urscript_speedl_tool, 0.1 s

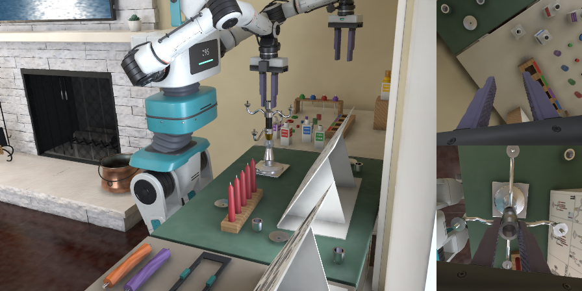R 165 381 1491, -1 100 0, 82 1 -58, 29. L 495 266 1734, 0 100 0, -65 0 76, 46. Base. Camera 1426, -2 34 94, 100 5 0

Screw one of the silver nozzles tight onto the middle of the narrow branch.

speedl(in_tool([0.000, 0.000, 0.000, -0.02, 0.03, 2.00]), a=5) # right
rq_move(219) # right
speedl(in_tool([0.000, 0.000, 0.000, 0.00, 0.00, 0.00]), a=5) # left
rq_move(163) # left
set_base([0.000, 0.000, 0.00])
